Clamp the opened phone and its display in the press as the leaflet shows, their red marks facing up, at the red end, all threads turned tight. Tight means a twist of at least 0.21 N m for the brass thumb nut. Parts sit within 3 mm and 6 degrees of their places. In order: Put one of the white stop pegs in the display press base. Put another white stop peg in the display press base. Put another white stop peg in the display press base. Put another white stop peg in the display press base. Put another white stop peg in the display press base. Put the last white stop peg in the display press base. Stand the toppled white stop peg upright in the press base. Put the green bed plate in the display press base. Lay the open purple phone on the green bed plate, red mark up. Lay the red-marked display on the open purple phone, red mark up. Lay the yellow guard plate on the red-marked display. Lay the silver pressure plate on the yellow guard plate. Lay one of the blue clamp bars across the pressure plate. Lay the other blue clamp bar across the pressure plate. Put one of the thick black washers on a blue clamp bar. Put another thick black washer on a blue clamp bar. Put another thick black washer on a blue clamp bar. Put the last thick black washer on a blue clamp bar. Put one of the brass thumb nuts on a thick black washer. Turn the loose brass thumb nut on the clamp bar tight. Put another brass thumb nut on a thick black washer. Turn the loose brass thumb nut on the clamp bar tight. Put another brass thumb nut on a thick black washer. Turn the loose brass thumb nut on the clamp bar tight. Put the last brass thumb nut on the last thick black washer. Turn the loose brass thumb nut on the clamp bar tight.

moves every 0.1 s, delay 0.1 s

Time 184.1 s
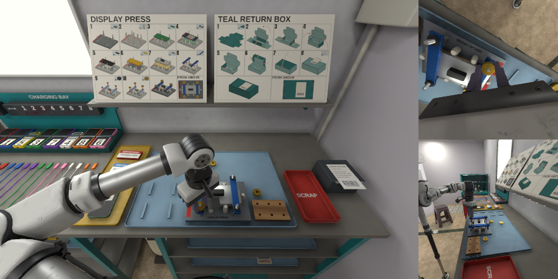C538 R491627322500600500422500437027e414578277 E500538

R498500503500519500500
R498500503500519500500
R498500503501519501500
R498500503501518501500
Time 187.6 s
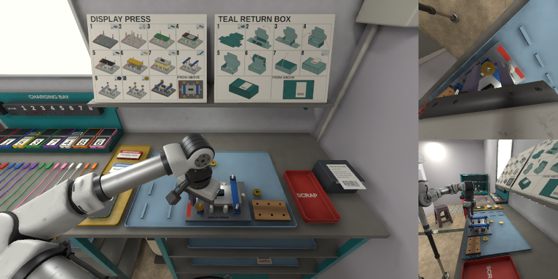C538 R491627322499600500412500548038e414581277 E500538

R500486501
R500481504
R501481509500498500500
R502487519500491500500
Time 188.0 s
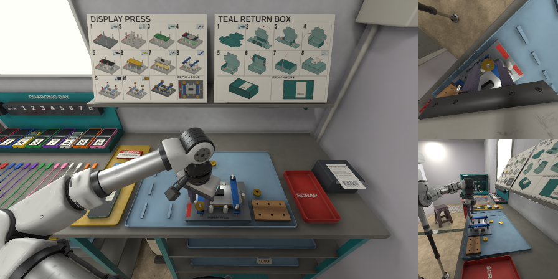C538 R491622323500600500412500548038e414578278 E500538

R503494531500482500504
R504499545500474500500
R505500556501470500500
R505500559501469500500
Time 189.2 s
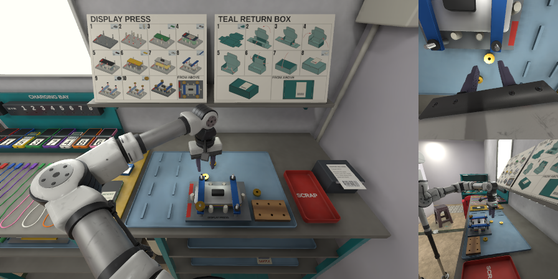C538 R494629364500600500403500475042e428575302 E500538

hold
hold
hold
R500505499
R501512499
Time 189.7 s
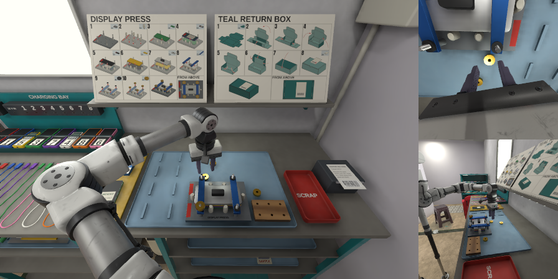C538 R494631364500600501403500475042e428576302 E500538

R500517499
R499519499
R499517499
R499514499
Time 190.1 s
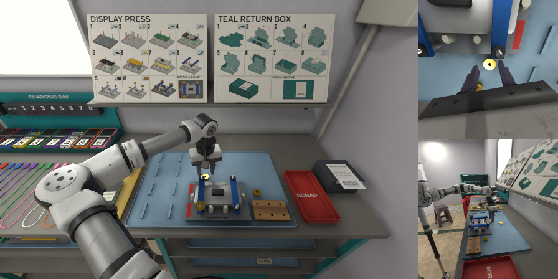C538 R494637363500600501403500475042e428579302 E500538

R500511500
R500509500500500499476
hold
R500502500
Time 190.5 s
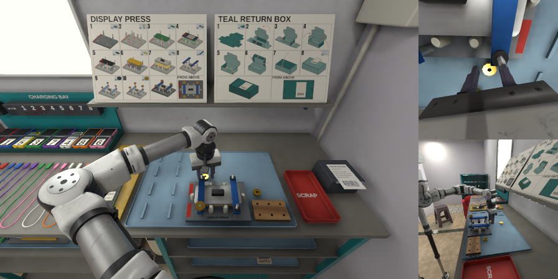C538 R494642363500600501403500475042e427581302 E500538

hold
hold
hold
R500499500
R500493500
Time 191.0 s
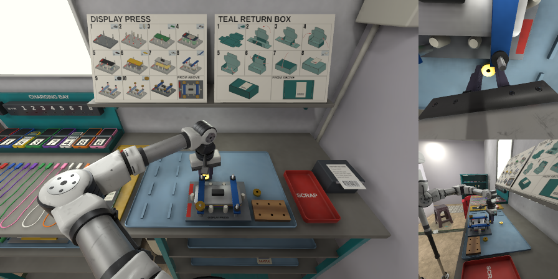C538 R494643363500600501403500475027e427582302 E500538

R500484500
R500469500
R500457500
R503455499
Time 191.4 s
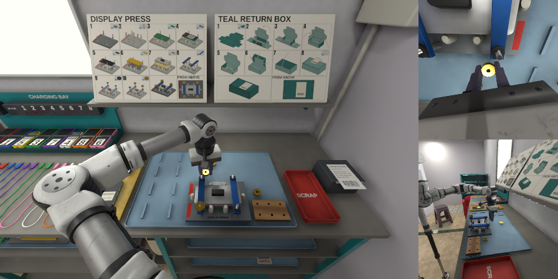C538 R494634363500600501403501475027e427578301 E500538

R507463497500497501500
R508478497500484501500
R507490497499469500500
R507496497499459499500
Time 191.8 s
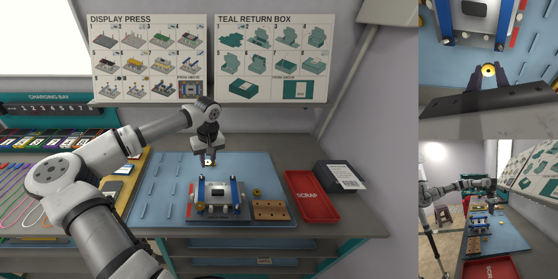C538 R496621362500600501408500461027e429570302 E500538

R507497497500455500500e502494501
R509497496500454500500e503491501
R510498496500453500500e504491502
R511499495500453500500e505488502
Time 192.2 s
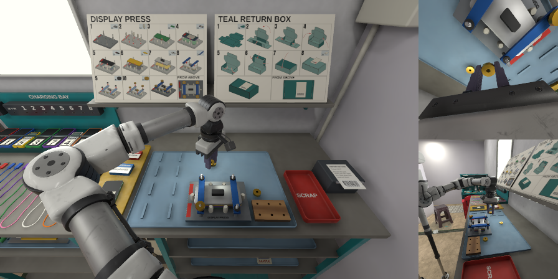C538 R500619361500600501450501413027e430566303 E500538

R511500495500453500500
R511500495500453500500
R511500495500453500500
R512500495500453499500
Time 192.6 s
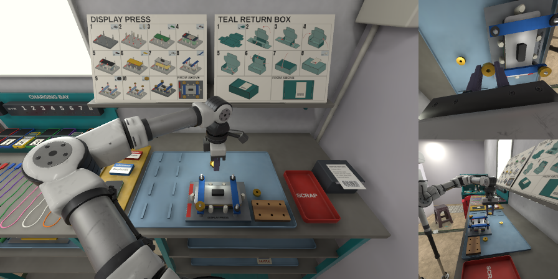C538 R504620359500600501515501401027e433561303 E500538

R512500495500453499500
R512500495500453500500
R512500495499452500500e507495505
R512500495499452500500e504504506
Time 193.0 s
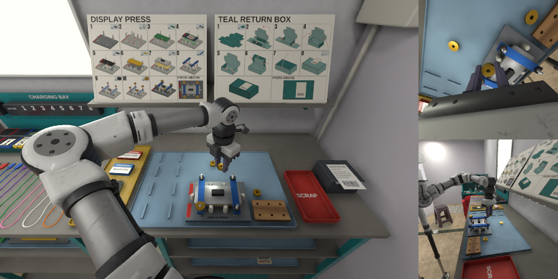C538 R509620357500600501574501432027e436555304 E500538

R511500495500453500500e505500505
R511500495500453500500e505502506
R511499495500453500500e505503506
R512500495500453500500e507497505
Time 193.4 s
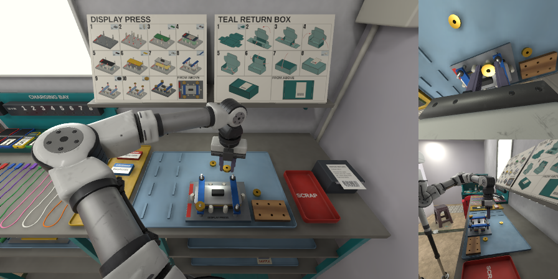C538 R514620355500600501600500494027e438556306 E500538

R511500496500454500500e507498505
R509499496500458500500e503504505
R506500497500464500500e503503504
R505503498500478500500
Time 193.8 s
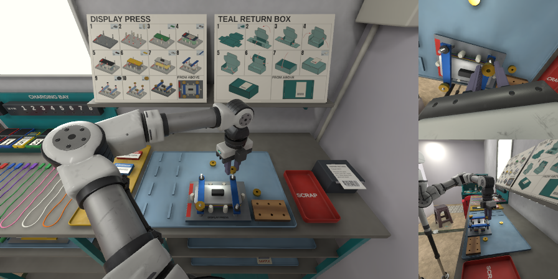C538 R518619353500600501585499553027e440556308 E500538

R504505499
R502504499
hold
hold
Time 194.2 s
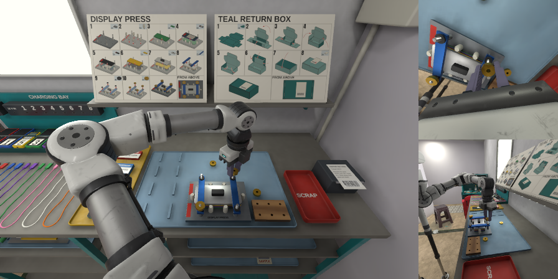C538 R520621352500600501577499564027e441556309 E500538

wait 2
R500502501
R500504502
R500506502
R500506501
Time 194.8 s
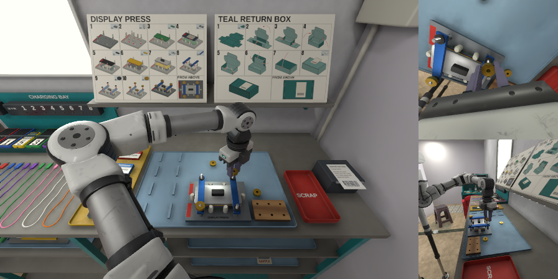C538 R520622353500600501577499564027e441557310 E500538

R500504500
R500503500
R500503500
R500504500
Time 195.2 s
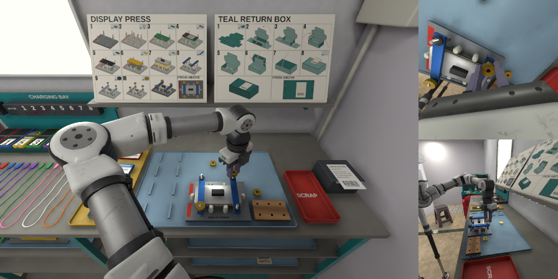C538 R520624353500600501577499564027e441557310 E500538

R500504500
R500504500500499500500
R500504500
R500504499
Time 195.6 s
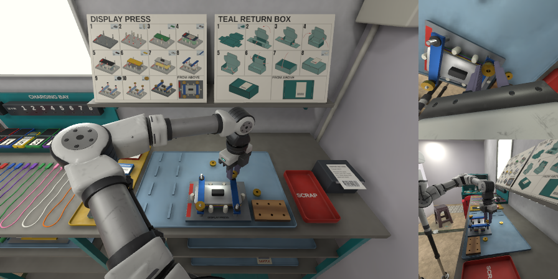C538 R520625353500600501577499564027e441558310 E500538

R501505499
R501504500
R501503499
hold
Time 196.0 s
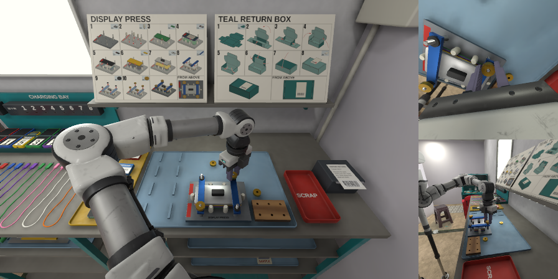C538 R520627353500600501576500565027e441559311 E500538

hold
R500502500499523500500
R500501500499545500500
R501501500500556500500
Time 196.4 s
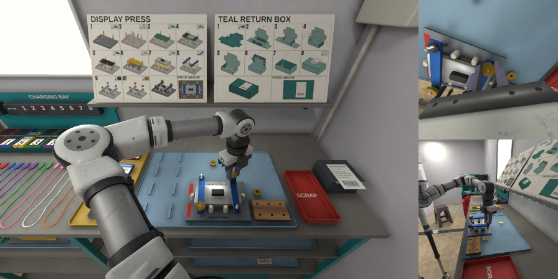C538 R520627353500600501588500548027e441559311 E500538

R501501500500557500500
R500501500500557500500
R500501500500557500500
R500501499500557500500
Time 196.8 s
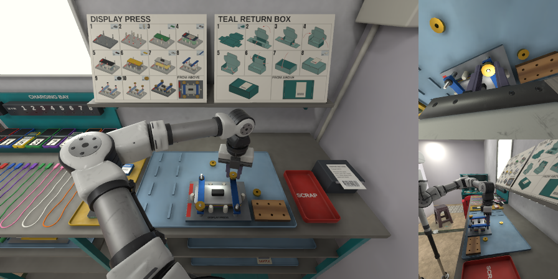C538 R520627353500600501595501470027e440564312 E500538

R500501499500557500500
R499501500500557500500
R499501500500557500500
R499501500500557500500
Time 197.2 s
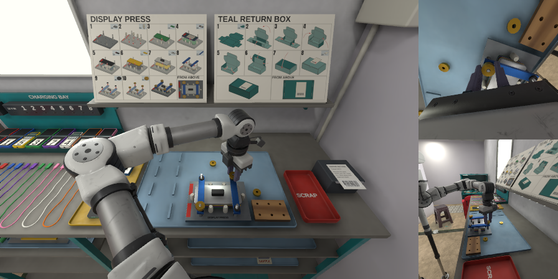C538 R520627353500600501543501410027e439569313 E500538

R499501500500556500500
R499501500500556500500
R498501500500557500500
R498500501500557500500
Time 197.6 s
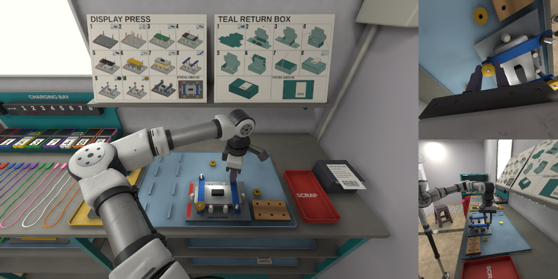C538 R520627353500600501465501406027e439572313 E500538

R498500501500556500500
R498500501500556500500
R498500501500556500500
R498500502500557500500
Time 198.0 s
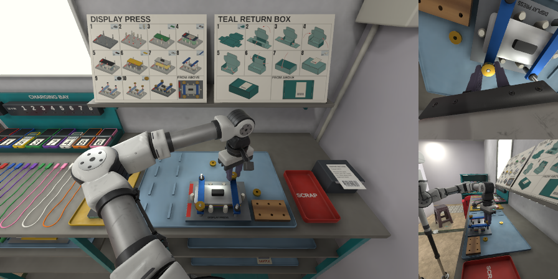C538 R520627352500600500408500461027e439576313 E500538

R499500502500557500500
R499500502501556500500
R499501502501553500511
R499501502500536500500
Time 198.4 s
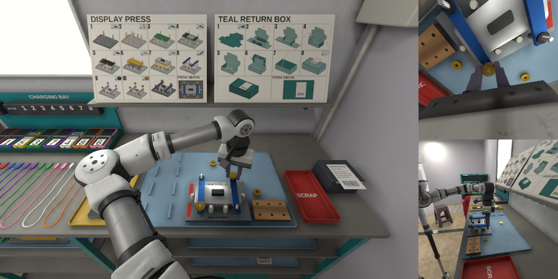C538 R520627352500600500408500539027e439578314 E500538

R499501502500517500500
R499500502501503500500
R500500501500494500500
R500499500500474500500e500500500
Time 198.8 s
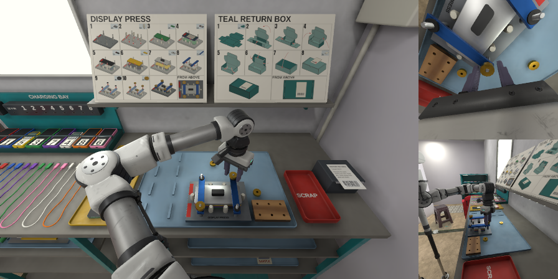C538 R519627353500600501419499559038e439579314 E500538

R501499500500454500500
R500498500500444500500
R500498500500442500500
R500499500500441500500e500493499
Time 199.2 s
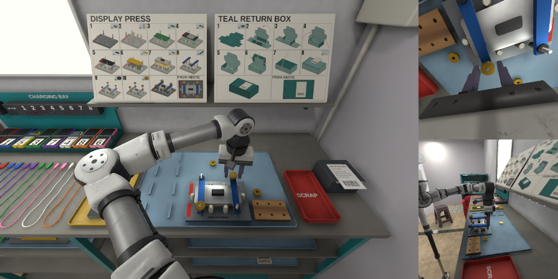C538 R520626353500600500400500499038e439578314 E500538

R500499500500441500500
R500499500500442500500
R500499500500442500500e500493499
R500500500500442500500
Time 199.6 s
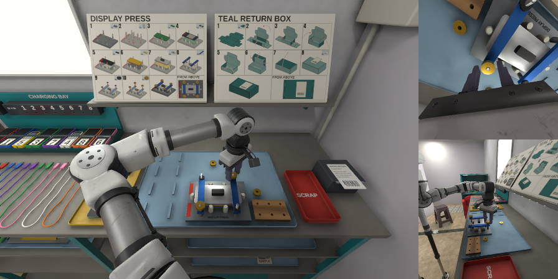C538 R520626353500600500434500425038e439574313 E500538

R500500500500442500500
R500500500500442500500
R501500500500442500500
R500500500500442500500e501492499
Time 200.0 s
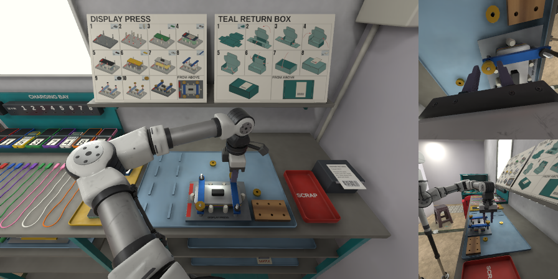C538 R520626353500600500511500401038e439571313 E500538

R500500500500441500500
R500500500500441500500
R500500500500442500500
R500500500500442500500
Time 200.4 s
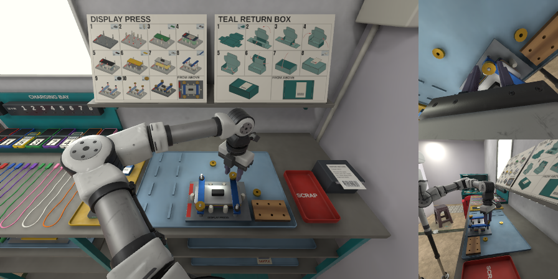C538 R520626353500600500582500442038e439567312 E500538

R500500500500442501500e502491499
R500500500500442500500
R500500500500442500500
R500500500500441500500
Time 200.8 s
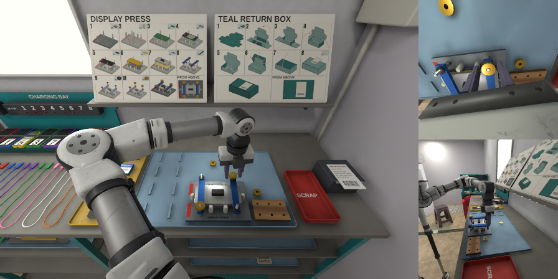C538 R520626353500600501598500521038e440562311 E500538

R500500500500441500500
R500500500500442500500
R500500500500442500500e503489498
R500500500500442501500e500502501
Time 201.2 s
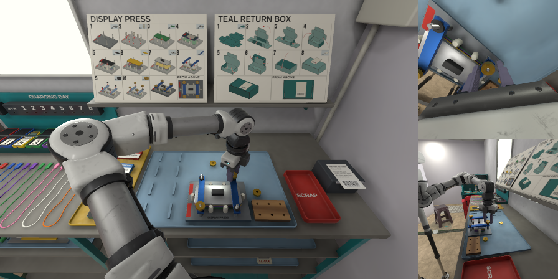C538 R520626353500600501550500587038e441555310 E500538

R500500500500445500480
R500500500500463500500
R500499500500483500500
hold
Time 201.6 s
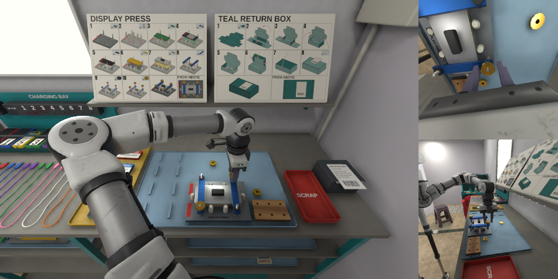C538 R520626353500600501488499599038e442554309 E500538

R500501500500499500500
hold
hold
hold
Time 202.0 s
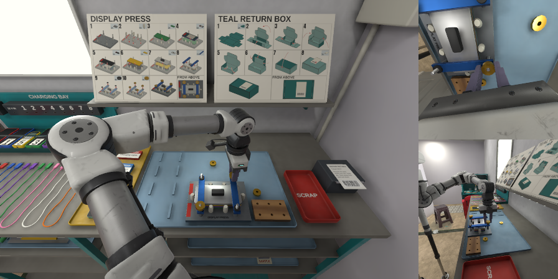C538 R520626353500600501486499599027e442553309 E500538

hold
R500499501500523500500e497510502
R499498501500547500500
R499498501500558500500
R499498501500558500500
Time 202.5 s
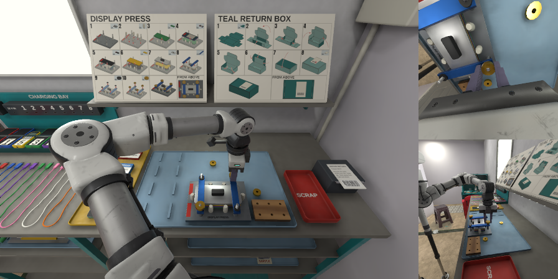C538 R520626353500600501517500599027e441557310 E500538

R499498501500558500500
R499498501500559500500
R499498501500559500500
R499498501500559500500
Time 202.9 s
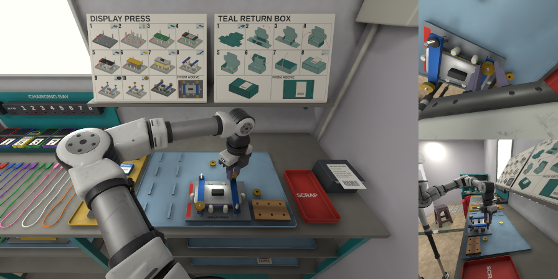C538 R520626353500600500584500554027e440562311 E500538

R499498501500559500500
R499498501500559500500
R499498501500559500500
R499498501500559500500
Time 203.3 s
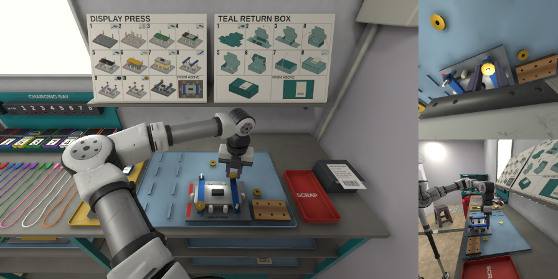C538 R520626353499600501596501473027e439567312 E500538

R499498501500559500500
R499498501500559500500
R499498501500559500500
R498498501500559500500
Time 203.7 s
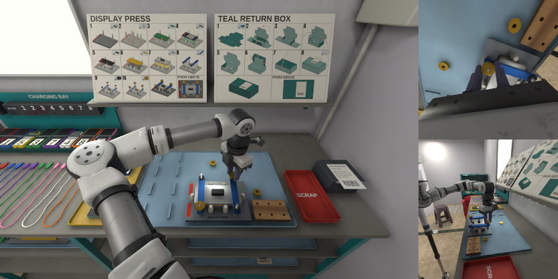C538 R520626353499600501545501410027e439571313 E500538

R498498502500559500500
R498498502500559500500
R498498502500558500500
R499498502500558500500
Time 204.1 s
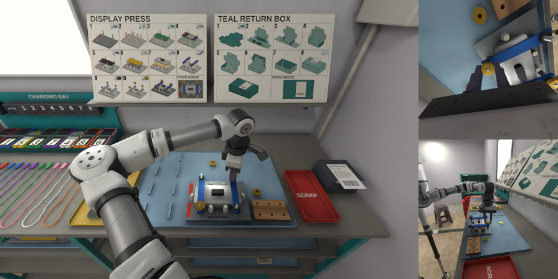C538 R520626353500600501463501407027e439575313 E500538

R499498502501559500500
R498498502501559500500
R498498502501559500500
R499498502501559500500
